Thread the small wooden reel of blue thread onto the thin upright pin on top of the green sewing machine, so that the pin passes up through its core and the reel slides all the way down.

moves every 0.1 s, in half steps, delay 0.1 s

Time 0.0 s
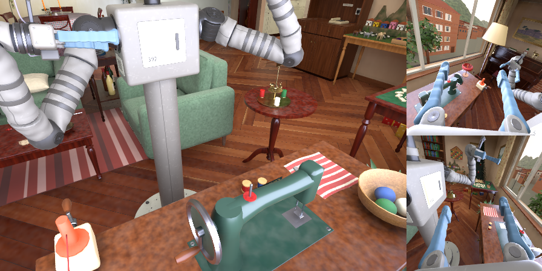C533 R444538417586514548550470419124e377607414 L530510439457513411410490542124e596574513

hold
R511510499501502502500
R525526499501504504500
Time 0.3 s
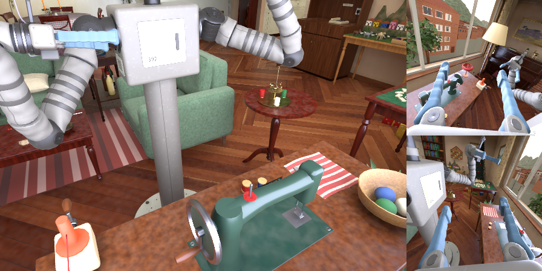C533 R444538416586514548550470419124e377607414 L530510439457513411410490542124e596574513

R547550498502508507500
R564568495503514509492
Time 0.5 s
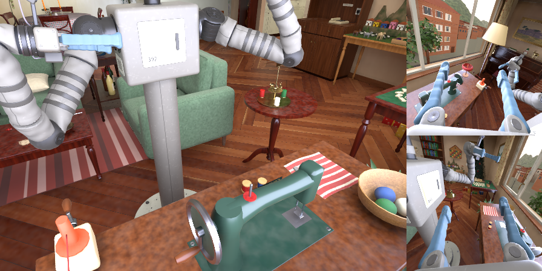C533 R447541416587515547550471418124e377608415 L530510439457513411410490542124e596574513

R577582494504516514500e509540540
R583590494504518516485e512540541
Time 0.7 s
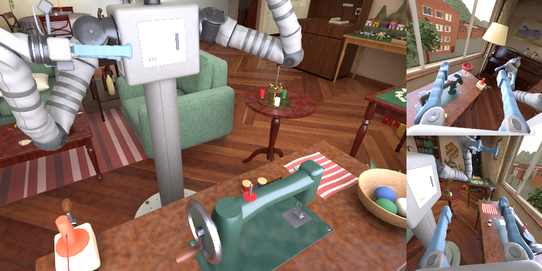C533 R453548416588517544547474416124e378611418 L530510439457513411410490542124e596574513

R588594494504518516500
R588596492504518516489
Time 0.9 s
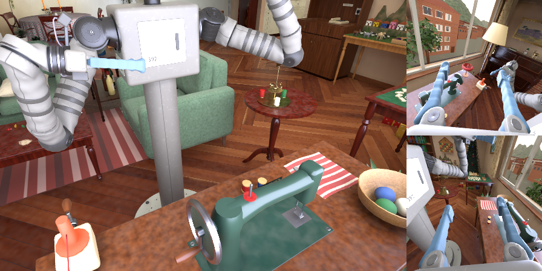C533 R461556415590521539544477413109e379614421 L530510439457513411410490542124e596574513

R588594492504518516500
R588594492504520516493e520532537
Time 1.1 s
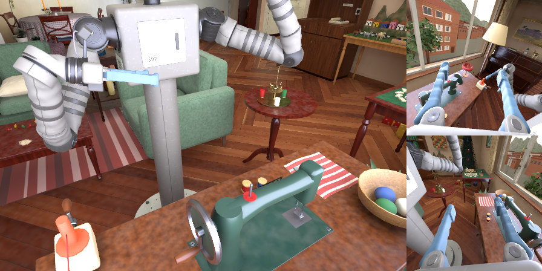C533 R469564414590525535540480411102e380618425 L530510439457513411410490542124e596574513

R588596492504520516500e526532537
R588596492504520516493e531532537
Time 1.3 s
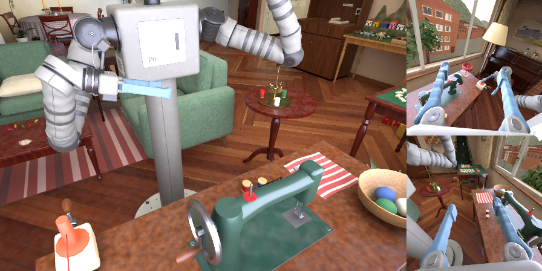C533 R477573414591528530536483408095e382620428 L530510439457513411410490542124e596574513

R588596492504520516500
R588596492504520516493
